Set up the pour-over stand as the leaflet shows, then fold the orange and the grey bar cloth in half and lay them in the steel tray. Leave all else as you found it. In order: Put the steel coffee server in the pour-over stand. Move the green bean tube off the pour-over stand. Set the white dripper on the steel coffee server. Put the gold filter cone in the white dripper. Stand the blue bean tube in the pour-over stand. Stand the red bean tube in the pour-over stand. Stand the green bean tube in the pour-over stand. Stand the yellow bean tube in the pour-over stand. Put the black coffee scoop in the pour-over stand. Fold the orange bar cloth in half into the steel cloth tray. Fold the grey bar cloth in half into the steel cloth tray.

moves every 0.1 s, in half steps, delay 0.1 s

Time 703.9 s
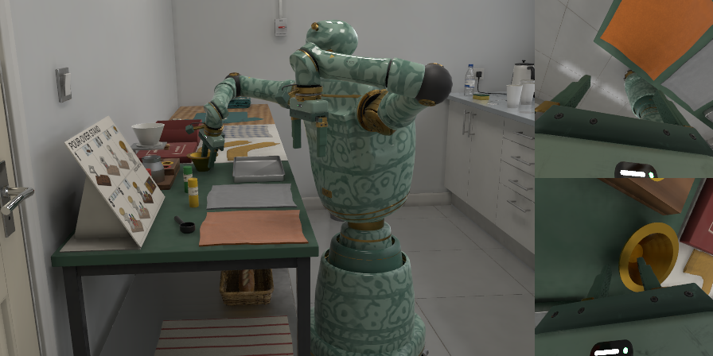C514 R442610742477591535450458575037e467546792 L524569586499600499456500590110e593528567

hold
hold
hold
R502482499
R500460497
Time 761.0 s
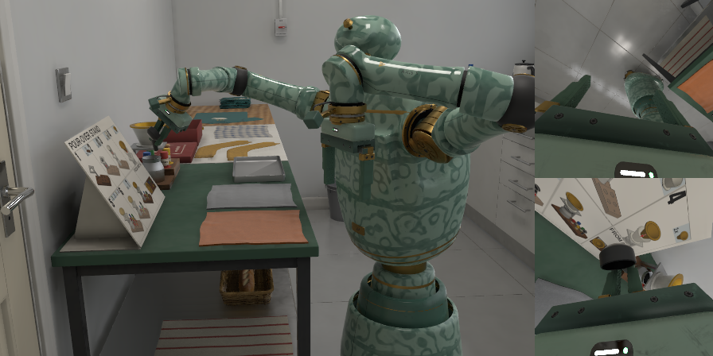C514 R417571642445579528429438533012e476534693 L535569498499600500457500590110e604528478

B491487490
B485477483
B479469477
B475463473
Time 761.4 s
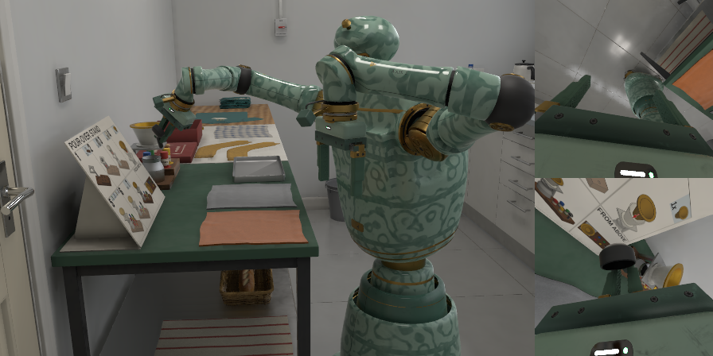C514 R419571656446579530430438536012e479534702 L532569508499600500460500592110e601528484

B473461471
B473460470
B474461471
B477465474
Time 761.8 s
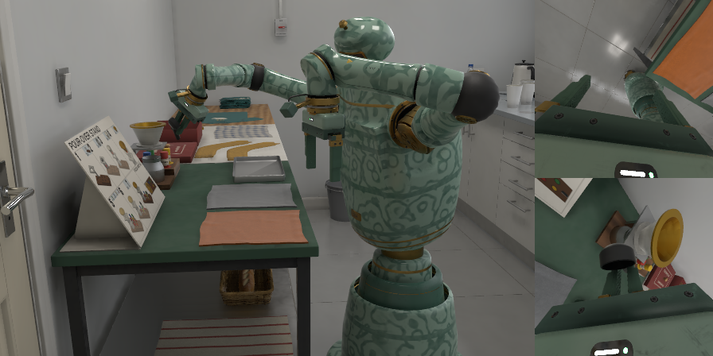C514 R426571690449579534433438542012e489534730 L527569533499600500468500595110e594528503

B482473479
B488481486
B494491494
hold
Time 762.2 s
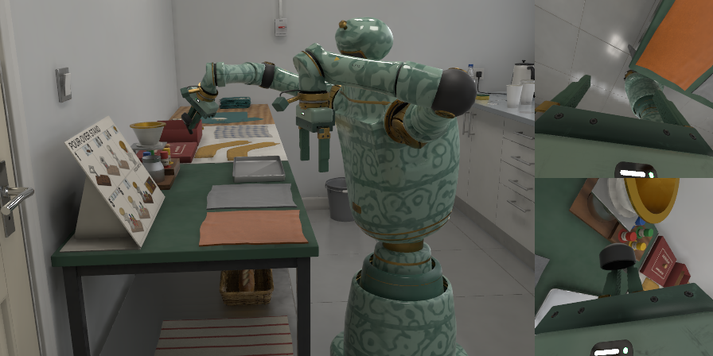C514 R432571711451579537435438545012e499534750 L524569549499600499473500596110e589528517

hold
hold
hold
hold
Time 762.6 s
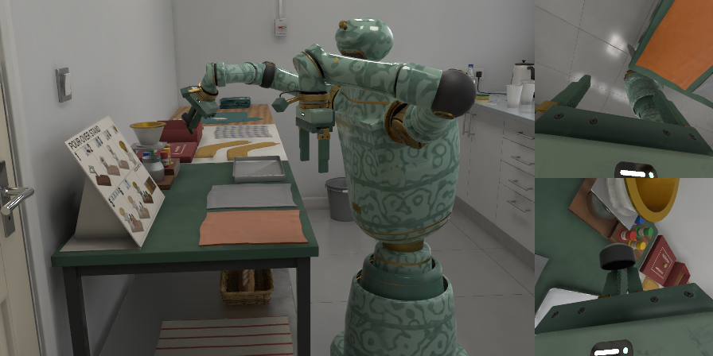C514 R432571711451579537435438545012e499534751 L524569549499600500473500596110e589528518

hold
R489502515492506506500
R473506535483512510500
R454510559470518517500
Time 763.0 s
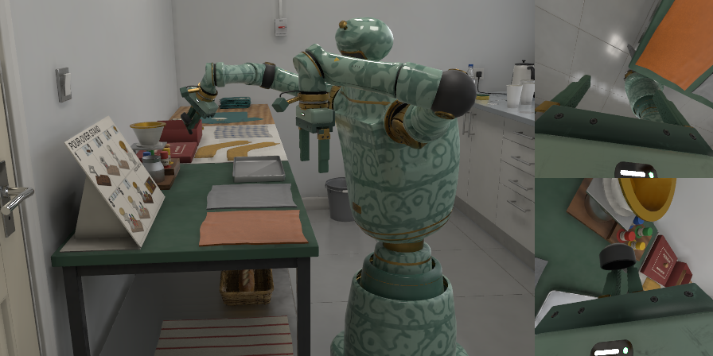C514 R430571713450579536438439549012e499534752 L524569549499600500473500596110e589528518

R440512577461524524500
R435514590453528527500
R437514596450530527500
R439518597451530524500
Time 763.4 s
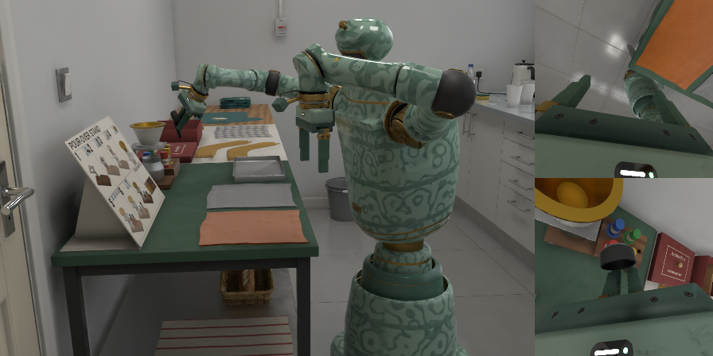C514 R418575729443579522458449575012e504542760 L524569549499600500473500596110e589528518

R441522593448530521500
R443534584447530519500
R442546573447528516500
R444558556453524514500
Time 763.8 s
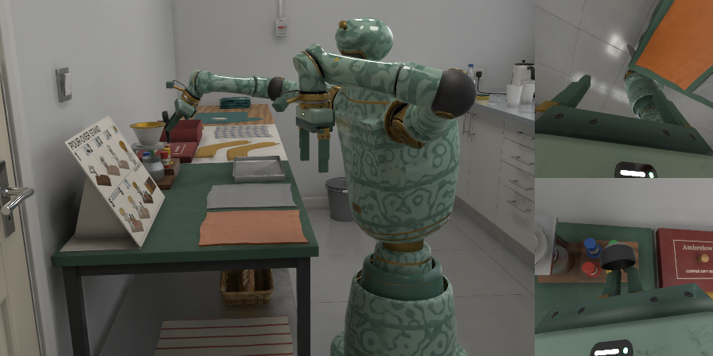C514 R405581747436577505482478596012e509548766 L524569549499600500473500596110e589528518

R450562537463520510500e485520486
R461556518478512507500
R475540506491506504500
R488522501
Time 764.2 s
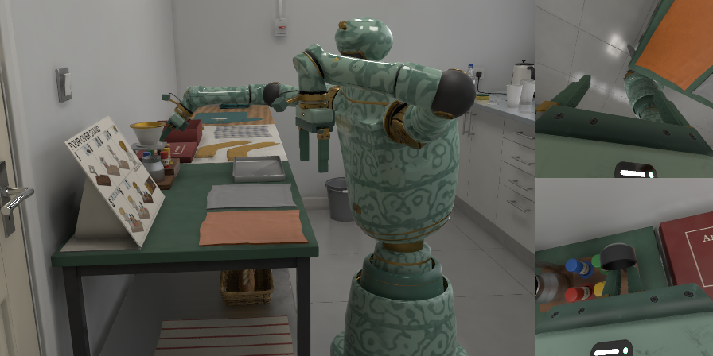C514 R396593753432573496493499600012e506553764 L524569549499600500473500596110e589528518

R497508500
hold
hold
hold
R506500501
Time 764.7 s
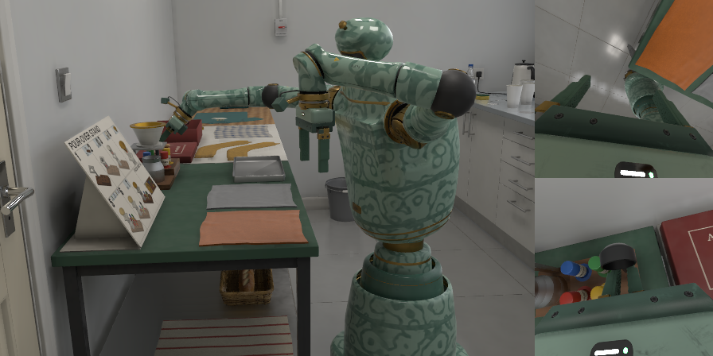C514 R395595754432573496494500600012e505554762 L524569549499600500473500596110e589528518

R511502502
R512502503503500500500
R512502503
R511502505
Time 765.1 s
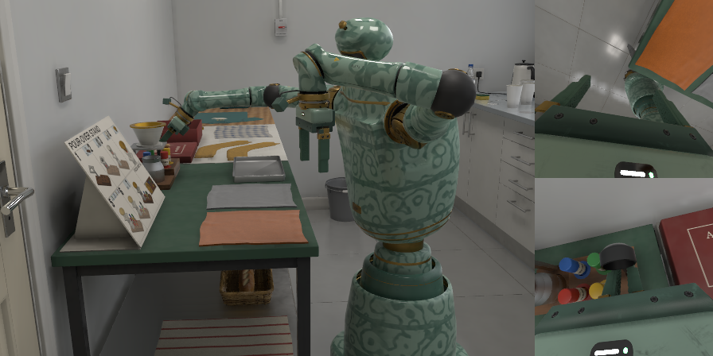C514 R397596754432573497494498600012e507554764 L524569549499600500473500596110e589528518

R510504503
R504508502
R501510502
R500510500
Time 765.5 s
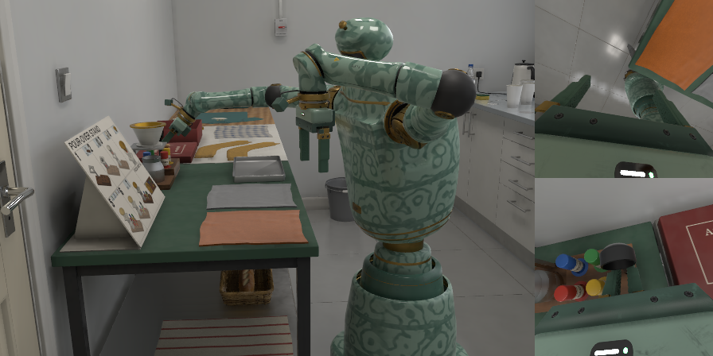C514 R398597754432573497494499600012e507555765 L524569549499600500473500596110e589528518

R502510499
R502514499
R500512500
R501510502
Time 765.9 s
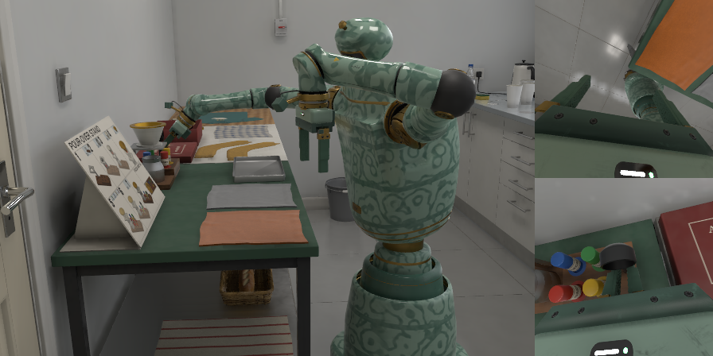C514 R398600754432573497494498600012e507555765 L524569549499600500473500596110e589528518

R501510502
R502510499
R502510499
R502510499
